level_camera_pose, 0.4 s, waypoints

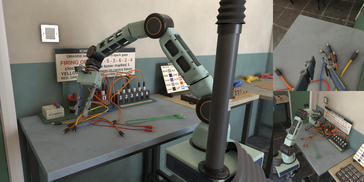R -233 304 875, -14 84 -52, -96 0 27, 24. Base. Camera 387, 0 23 97, 100 -2 0
R442576469486584448404500527024 B500500500

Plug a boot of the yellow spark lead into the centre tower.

R433574473504593463401499486024
